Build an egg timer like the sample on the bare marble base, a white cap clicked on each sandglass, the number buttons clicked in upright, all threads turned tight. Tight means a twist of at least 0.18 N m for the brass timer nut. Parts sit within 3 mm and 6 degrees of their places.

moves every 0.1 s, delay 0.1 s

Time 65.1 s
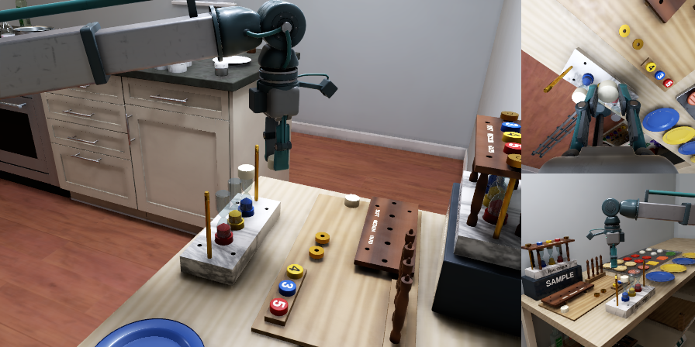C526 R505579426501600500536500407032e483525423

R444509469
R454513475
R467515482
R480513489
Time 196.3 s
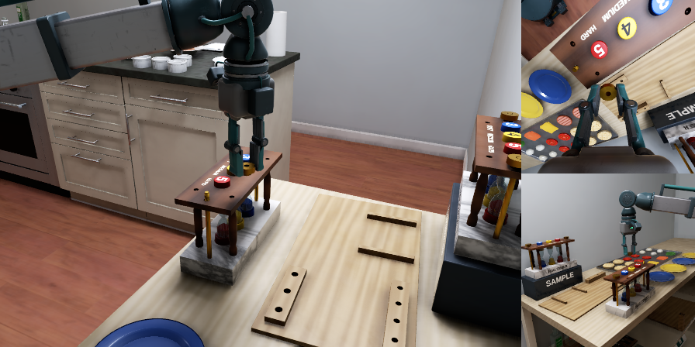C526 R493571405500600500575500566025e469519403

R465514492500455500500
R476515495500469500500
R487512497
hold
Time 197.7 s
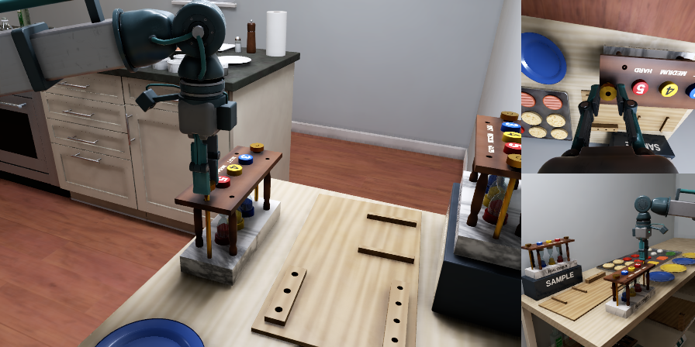C526 R479578401499600499524501597025e455525400

R500508500
R500508500
hold
hold
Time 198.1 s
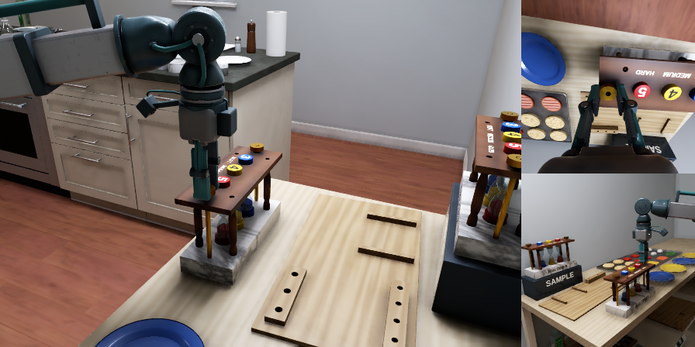C526 R479580401499600499524501597025e455527400

R500500500
hold
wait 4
R500500500500515500500
R500499500500532500500
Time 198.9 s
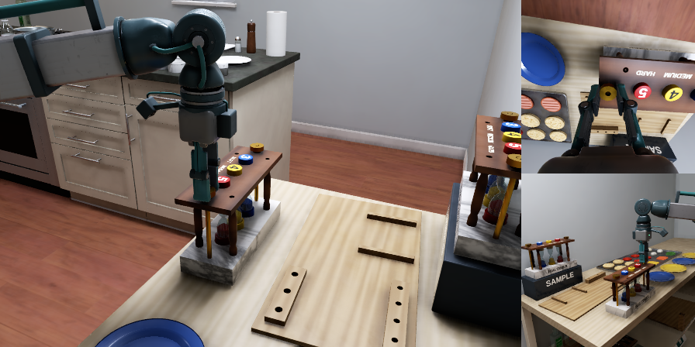C526 R479581401499600500524501597025e455528400

R500499500499551500500
R500499500499564500500
R499499500499572500500
R499499500499576500500
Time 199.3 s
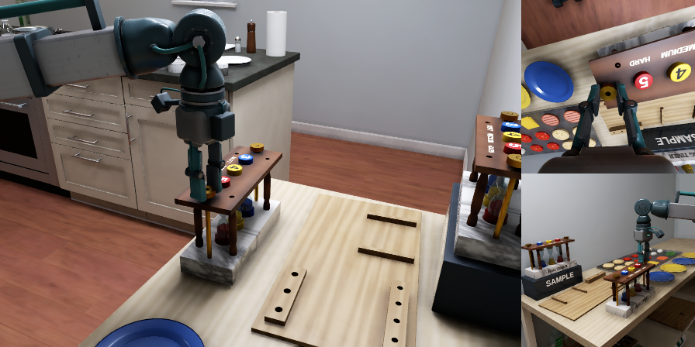C526 R479581401499600500564501577025e455527400

R499499500499577500500
R499499500499578500500
R499499500499578500500
R499499500499578500500
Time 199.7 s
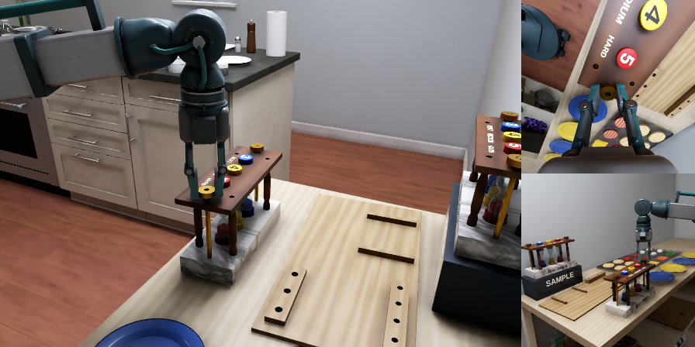C526 R479581401499600500600501504025e455527400

R499499500499578500500
R499499500499577500500
R499499500499577500500
R499499500499577500500
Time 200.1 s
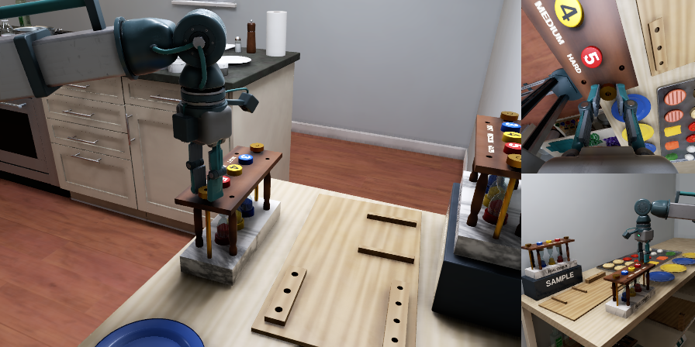C526 R479581401499600500569500428025e455528400

R499499500499578500500
R499499500499578500500
R499499500498578500500
R499499501498578500500
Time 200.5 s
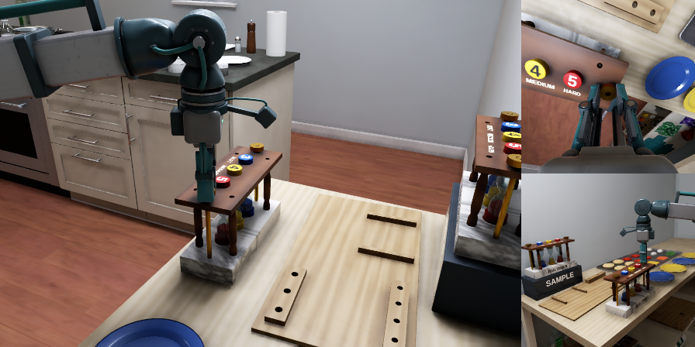C526 R480581401499600500492500400025e455528400

R499500501498578500500
R499500501499578500500
R499500501499577500500
R499500501499577500500
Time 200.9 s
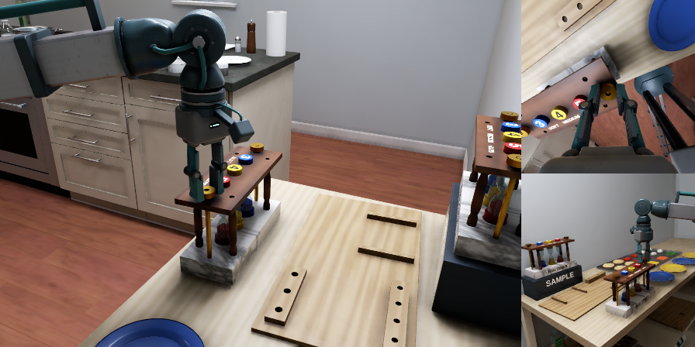C526 R479581401499600499419499441025e455528400

R499500501499577500500
R499500501499578500500
R499500501499578500500
R499500501499577500500
